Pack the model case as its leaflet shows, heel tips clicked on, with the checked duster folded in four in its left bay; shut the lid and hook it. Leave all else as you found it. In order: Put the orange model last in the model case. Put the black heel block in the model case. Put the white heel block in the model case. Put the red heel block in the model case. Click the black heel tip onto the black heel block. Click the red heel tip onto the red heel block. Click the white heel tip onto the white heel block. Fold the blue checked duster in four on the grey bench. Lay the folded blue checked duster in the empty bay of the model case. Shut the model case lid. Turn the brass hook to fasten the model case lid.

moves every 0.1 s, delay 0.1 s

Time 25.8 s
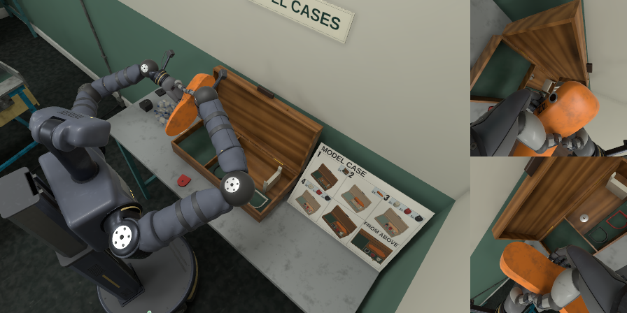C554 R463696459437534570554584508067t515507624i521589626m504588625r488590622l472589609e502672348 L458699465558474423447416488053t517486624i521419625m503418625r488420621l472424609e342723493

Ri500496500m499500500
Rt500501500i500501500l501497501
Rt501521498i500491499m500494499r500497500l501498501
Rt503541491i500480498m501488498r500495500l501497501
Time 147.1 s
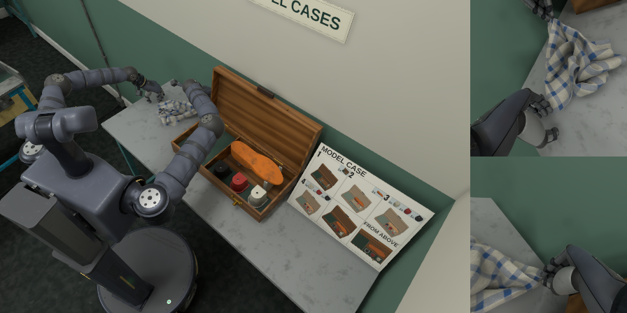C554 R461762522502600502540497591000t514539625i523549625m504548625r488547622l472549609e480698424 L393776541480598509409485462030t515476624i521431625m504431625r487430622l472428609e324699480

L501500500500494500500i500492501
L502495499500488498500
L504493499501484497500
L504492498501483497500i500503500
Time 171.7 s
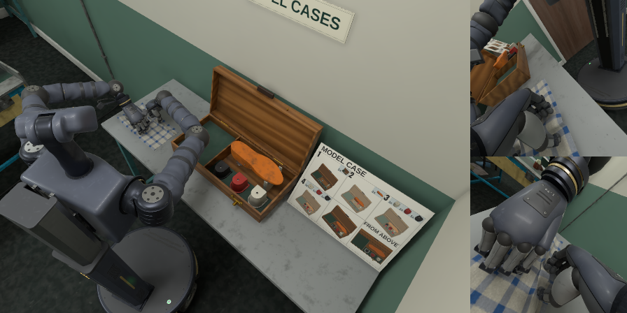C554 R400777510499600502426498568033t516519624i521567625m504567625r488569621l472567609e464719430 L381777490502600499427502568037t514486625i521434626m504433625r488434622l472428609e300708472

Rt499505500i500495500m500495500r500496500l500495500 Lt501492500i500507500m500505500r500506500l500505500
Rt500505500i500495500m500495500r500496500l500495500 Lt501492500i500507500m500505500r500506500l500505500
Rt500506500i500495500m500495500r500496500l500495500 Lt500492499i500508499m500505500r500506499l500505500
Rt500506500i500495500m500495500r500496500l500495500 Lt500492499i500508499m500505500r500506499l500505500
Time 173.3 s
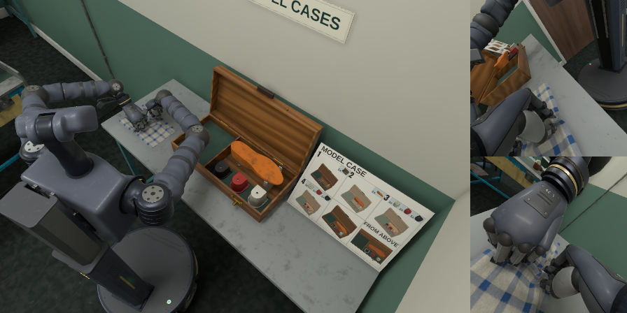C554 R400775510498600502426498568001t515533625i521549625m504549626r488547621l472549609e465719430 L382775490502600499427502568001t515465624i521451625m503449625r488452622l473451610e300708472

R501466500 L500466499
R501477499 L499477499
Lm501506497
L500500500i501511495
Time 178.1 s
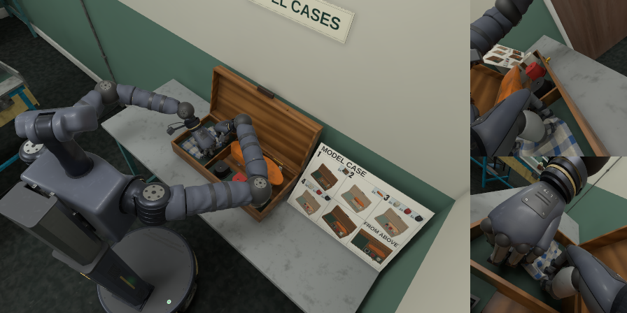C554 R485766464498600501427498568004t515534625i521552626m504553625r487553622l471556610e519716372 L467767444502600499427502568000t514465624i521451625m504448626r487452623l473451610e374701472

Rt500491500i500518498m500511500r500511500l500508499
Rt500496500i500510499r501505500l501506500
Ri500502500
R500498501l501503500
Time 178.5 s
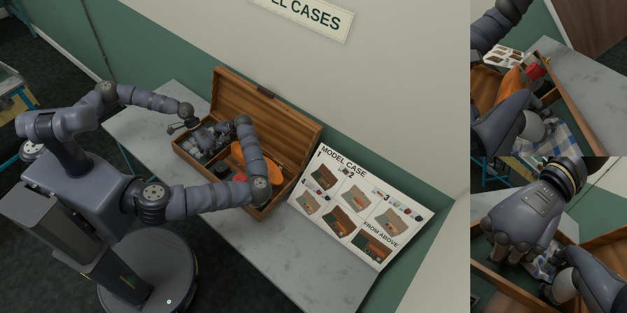C554 R486766464498600501427498568028t515526624i521569625m504568625r488567622l472568609e519716372 L467767444502600499427502568000t514465624i521451625m504449626r488453622l473451610e374701472

R499486503501502500500 L499500501496500496500
R497473506501505499500e501487503 L498500502493500492500
R491473514502510498500e500485508 L498500502492500492500
R484481522503514497500 L498500501494500494500
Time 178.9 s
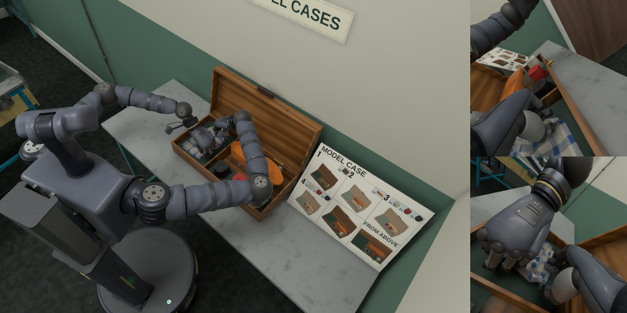C554 R485759466499600503430498572027t515526624i521568625m504568625r488568622l473570609e519714372 L467766444509599492427512568000t514465624i521451625m504449626r488453622l473451610e371704474

R484489522502514497500 L500501500496500496500
R488491518502511497500 L500501500497500497500
R493495510502507498500 L500501500498500498500
hold
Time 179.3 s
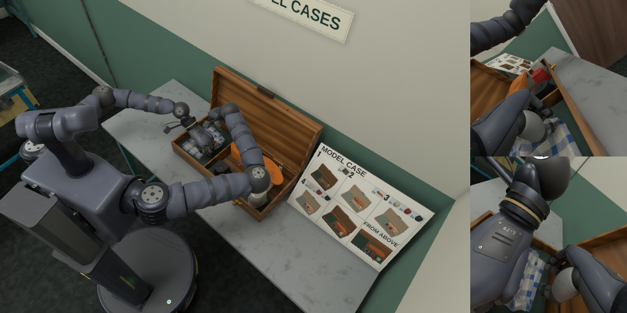C554 R479754475504600506444498583027t515526624i521568625m504568625r488568622l473570609e518710378 L467766444515598486428520567000t514465624i521451625m504449626r488453622l473451610e367710475

hold
R501500500
hold
hold
Ri500501500m500499500
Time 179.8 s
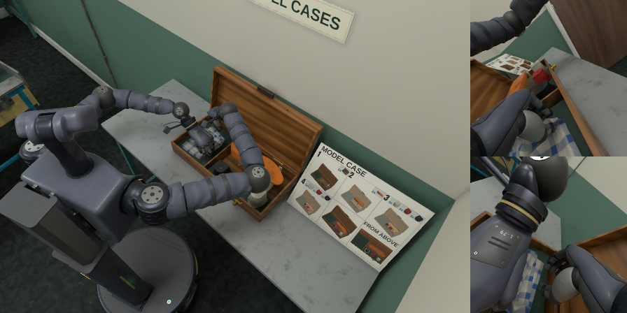C554 R479754475505600506445497584027t515526624i521568625m504568625r488568622l473570609e518710378 L467766444515598486428521567000t514465624i521451625m504449626r488453622l473451610e367710475

Rt499492501i499510502m500492495r500496498l500499500
Rt499479502i497523502m501482480r501482487l502488496
Rt500468500i496532499m502479464r502473467l505475482
Rt501470497i496527496m502487461r502479457l507470461
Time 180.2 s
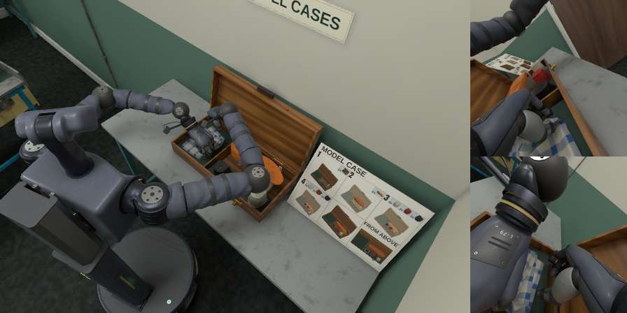C554 R479754475505600506445497584041t514512626i519585628m505553611r489555613l474562607e518710378 L467766444515598486428520567000t514465624i521451625m504449626r488453622l473451610e367710475

Rm501494474r501491463l504483459
Rr500499478l501495474
Rm500499494l500500490
Rt500499500m500500496r500501496l500500498
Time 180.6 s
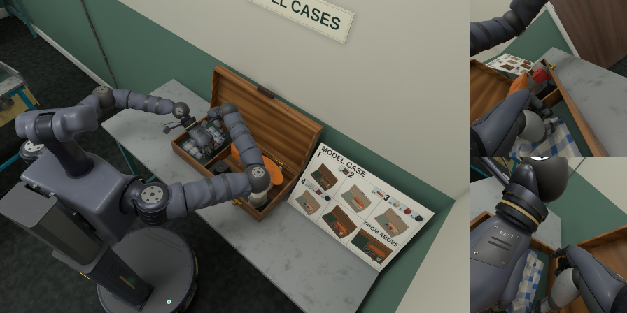C554 R479754475505600506445497584071t515488623i516606624m506543578r490540569l479539564e518710378 L467766444515598486428520567000t514465624i521451625m504449626r488453622l473451610e367710475

Rr500500498l500500498
Rr500500499l500500498
hold
Rl500500498
hold
Rl500501499
hold
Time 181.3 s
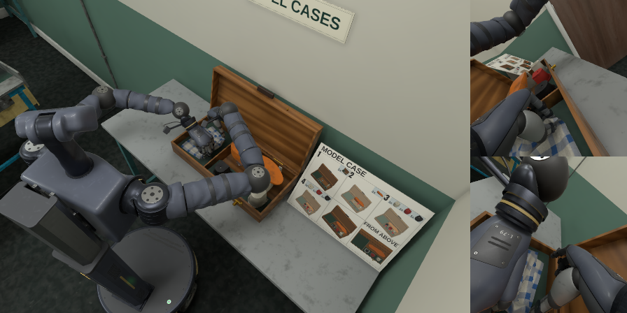C554 R479754475505600506445497584072t515488623i516606623m506543575r490540566l478539560e518710378 L467766444515598486428520567000t514465624i521451625m504449626r488453622l473451610e367710475

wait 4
R499504502499501500500t500511502i499487502
R498507503499502500500t500517502i499481502
R497510504498503499500t500515501
R497511505498504499500t500510500i500490500
R497513505499504499500t499503499
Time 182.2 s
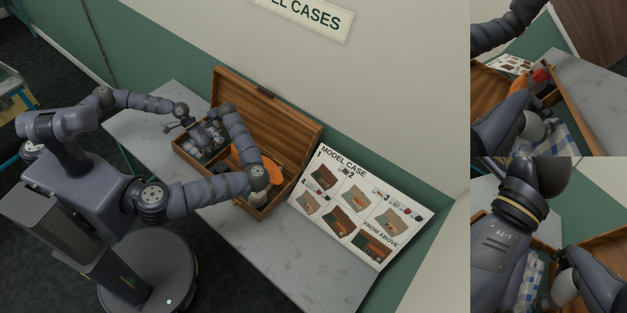C554 R478757476505600504448499585048t515503625i515589625m506543575r490540566l478539560e517710380 L467767444515598486428520567000t514465624i521451625m504449626r488453622l473451610e367710475

R497514505499504499500t499505500
R498513504499503499500t500505500i500496500m500500499r500500499l501500499
R499511503499502500500t500503500i500499500r500501500l501500500
R499510501500501500500t501504500i501494500r500500499l500500499
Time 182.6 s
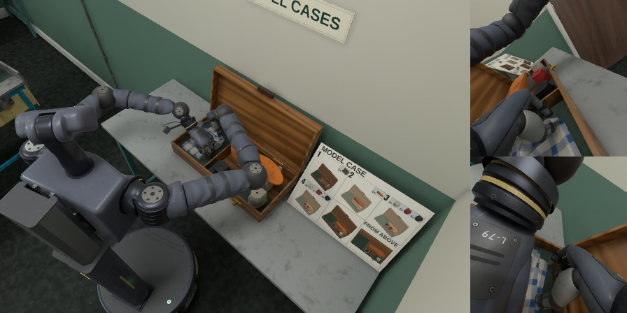C554 R477762478507600502452502588040t515509625i515583625m506544575r490540566l478539560e516712383 L467766444515598486428520567000t514465624i521451625m504449626r488453622l473451610e367710475

R499509500t500499500i500502500r500500501l500500501
R500507500t500499500i500502500
R500505500
R500504500
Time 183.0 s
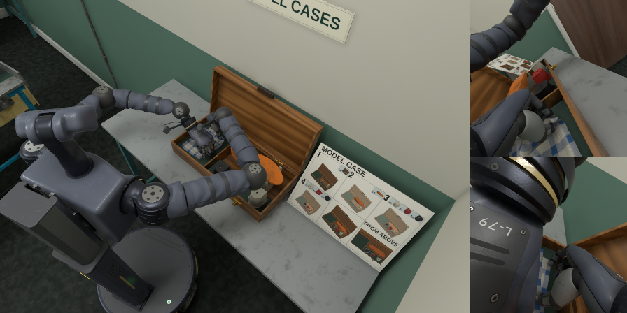C554 R477766478507600502453502588038t515510625i515583625m506543574r490540566l479539560e516714383 L467766444515598486428520567000t514465624i521451625m504449626r488453622l473451610e367710475

R500503500r500500499l500500499
R500503500e500497501
R500504500
hold
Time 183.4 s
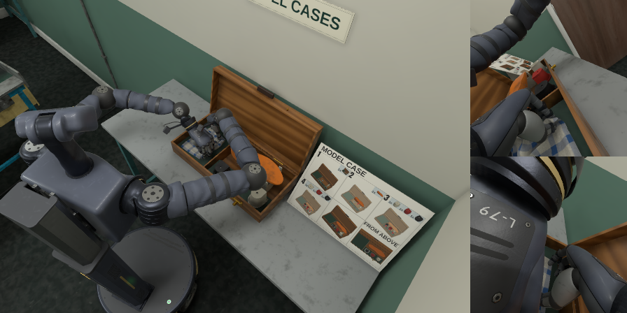C554 R477768478507600502453502588039t515510625i515583625m506543574r490540566l478539560e515714383 L467766444515598486428520567000t514465624i521451625m504449626r488453622l473451610e367710475

hold
hold
R500502500500497500500t501496500i500505500
R500502500500494500500t501488500i500514500
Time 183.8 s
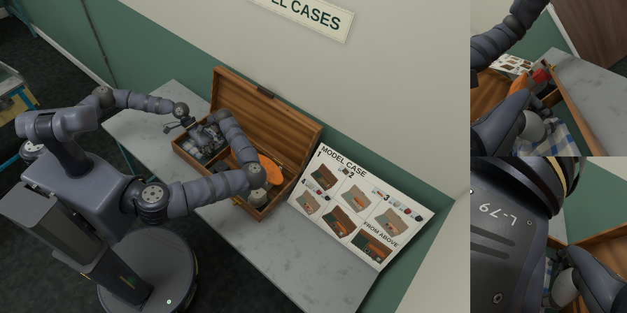C554 R477768479507600502453501588039t515509624i515583625m506543574r490540566l478539559e516714383 L467766444515598486428520567000t514465624i521451625m504449626r488453622l473451610e367710475

R499502500500493500500t500486499i500516499
R499502499499493500500t499487499i500513499
R500501499499493500500t499491499i500507499
R500501499500492500500i501501500
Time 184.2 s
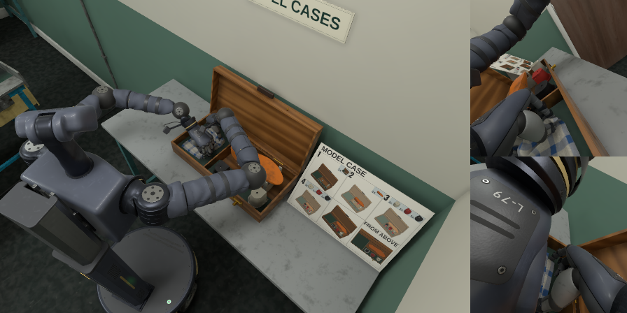C554 R476768478507600502444502583061t515496624i515600625m506543574r490540566l478539559e515714384 L467767444515598486428520567000t514465624i521451625m504449626r488453622l473451610e367710475

R499500499501492500500t500507501i500492502
R499500500500493500500t500517502i500484503m500500497r500501498l501500498
Rt501524501i501479502r500500497
R500501500500499501500i501484501m500500497r500500497l501501497
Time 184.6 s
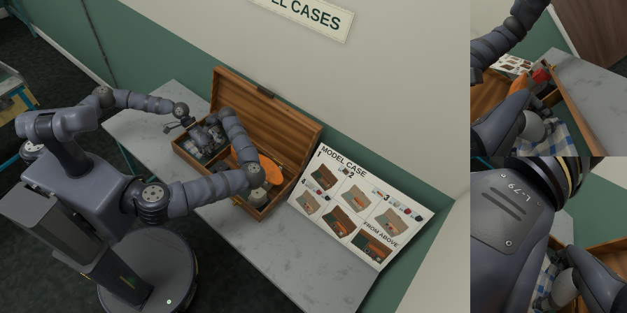C554 R476768478507600503436502577050t515502625i515591627m506544572r490540565l479539558e515715385 L467766444515598486428520567000t514465624i521451625m504449626r488453622l473451610e367710475

Rt501513500i501489500m500500497r500500497
Rt500507499i500495498m500500497r500500497l501500498
Rt500503499i500499498m500500497r500500497l500500498
R500503500500500500500t500512498i500491497m500500497r500500497l500500498
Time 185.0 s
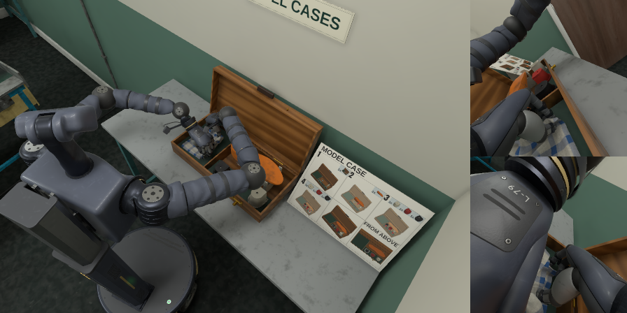C554 R476768478506600503435502576030t516516625i516577626m506544568r490540561l479540555e515715385 L467766444515598486428520567000t514465624i521451625m504449626r488453622l473451610e367710475

Rt500509499i500493499m500500497l500500498
Ri500495499m500501498r500501499l500501499
Rm500500501r500502500
Rt500502500i500501500r500501501l500500501
Rm500500503r500500502l500499502
R500502501t499499500i499503501l500500502
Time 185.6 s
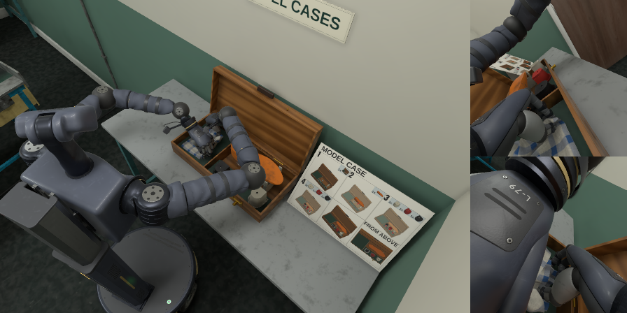C554 R476768478507600503435502576020t516522624i516571624m506544567r490541559l478541554e515715385 L467766444515598486428520567000t514465624i521451625m504449626r488453622l473451610e367710475

R500501501t499490501i499512502m500500504r500500502l500500502
R500500500t499479501i499521501m500500505r500498503
Rt499477500i500521500m500500505r500498503l500500502
R500500500t500480499r500499503
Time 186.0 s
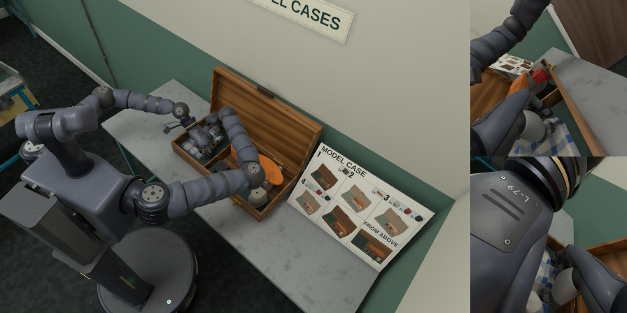C554 R476768478507600503435502576035t515513625i515583626m506544571r490540562l478540556e515715385 L467767444515598486428520567000t514465624i521451625m504449626r488453622l473451610e367710475

R500499500t500487498l500500502
Rt500491498r500501502l501499503
Rt500499500i500499500l501499502
Rt500511502i500492501m500500499r500501500l501499500
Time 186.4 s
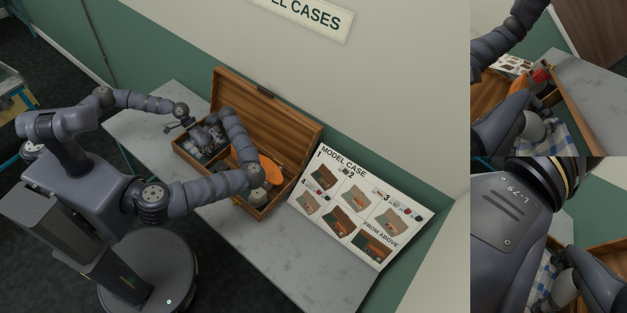C554 R476768478506600503435502576063t515492624i515596626m506544574r490540565l478540559e515715385 L467767444515598486428520567000t514465624i521451625m504449626r488453622l473451610e367710475

Rt501519503i501485502m500500497r500500497l500500497
Rt500505501i500499500m500499500r499500500l500499500
Rt500505500i500497500m500500499r500500499l500500499
Rt500505500i500496500m500500497r500500497l500501498
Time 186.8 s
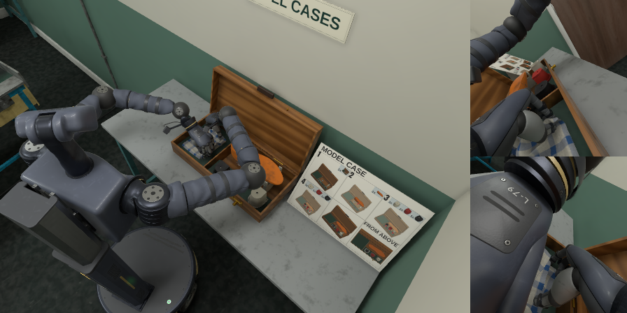C554 R476767478506600503435502576045t515505626i515586627m506544572r490540564l479539558e515715385 L467766444515598486428520567000t514465624i521451625m504449626r488453622l473451610e367710475

Rt500504500i500496500m500500497r500500497l501501497
Rt500501500i500500499m500500497r500500497
Rt500498499i500503499m500500497r500500497l500501498
Rt500497499i500503499r500501498
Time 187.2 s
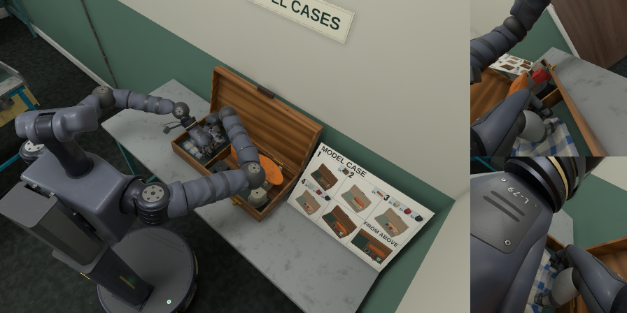C554 R476767478506600503435502576042t515507626i515585627m506544569r490540562l479540556e515715385 L467767444515598486428520567000t514465624i521451625m504449626r488453622l473451610e367710475

Rt500499499
Ri500500499m500500501r500501501l500500501
Ri500499500m500500502l501499501
R500498501500502500500t500501500i500498500r500500502l501499502
R501495503500508500500m500500502
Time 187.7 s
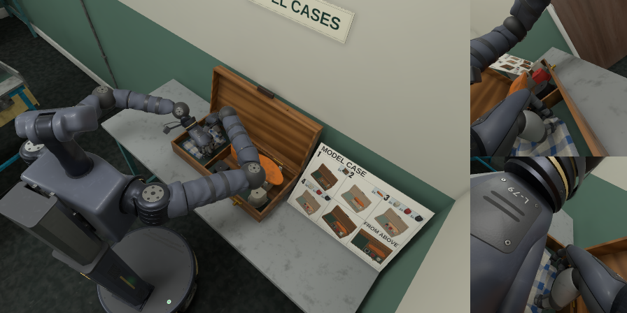C554 R476767478506600503435502576045t515506625i515587625m506544568r490541561l478540555e515715385 L467767444515598486428520567000t514465624i521451625m504449626r488453622l473451610e367710475

R501491503500510500500t500498500i500503500m500500506r500500502l500500502
R500486502500506500500t500491500i500511500m500500505r500500502l500500502
R500482501
R500481500r500500502l500500502
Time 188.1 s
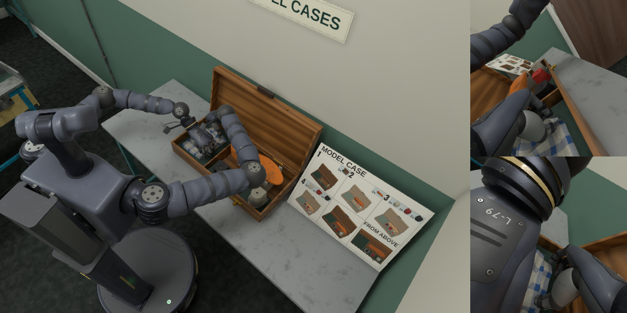C554 R476764479507600503444501583049t515503625i515590626m506543574r490541563l479540557e515713385 L467767444515598486428520567000t514465624i521451625m504449626r488453622l473451610e367710475

R500484500r500500502
R500491500
Rr500500501l500499501
hold
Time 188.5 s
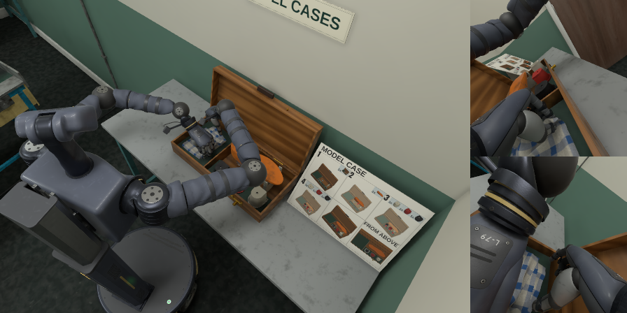C554 R476757479507600503444502583058t515497625i515596626m506544574r490541565l479540559e515711385 L467766444515598486428520567000t514465624i521451625m504449626r488453622l473451610e367710475

hold
L502500499499499499500
L503500498498498498500
L504501498498497497500
L504501498497497497500
